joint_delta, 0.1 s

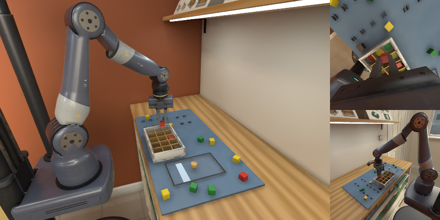R joints -23 26 97 0 56 -50, 430 154 98, 0 0 -100, 96 -29 0, 21. Torso joints 498. Base. Camera 250 -600 509, 23 88 -42, 96 -27 -5

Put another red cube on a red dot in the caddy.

R476466552500481444498 B500500500
